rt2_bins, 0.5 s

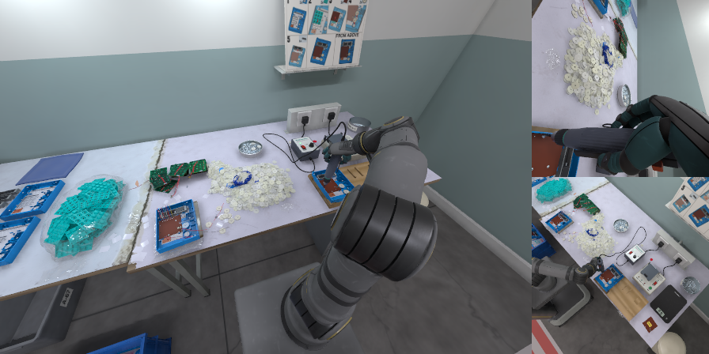R 399 -231 182, 36 -28 -89, 64 77 2, 32, tips 13 14 105, 20 58 105, 5 59 105. Base. Head -17 45. Camera 17 134 573, 68 -21 -71, -29 -96 0

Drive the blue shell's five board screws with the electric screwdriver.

0 128 128 128 128 128 128 203 128 128 128 128 128 128 128 128 128 128 128 128 128 128
